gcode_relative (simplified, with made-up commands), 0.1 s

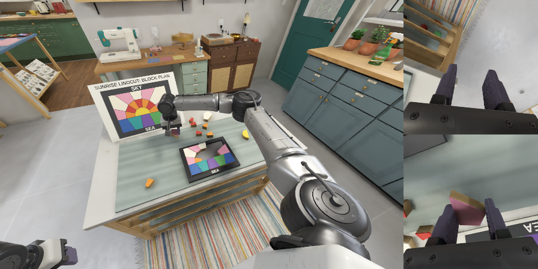R 576 -422 807, 1 1 -100, 73 69 1, 43. L 520 132 821, 0 1 -100, 35 94 1, 42. Base. Head -60 47. Camera 199 -69 1321, 34 -59 -74, -87 -50 0

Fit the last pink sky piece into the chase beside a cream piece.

T1 G91 G1 X-6.2 Y-1.4 Z7.5 A0.0 B0.0 C2.5 S36.9
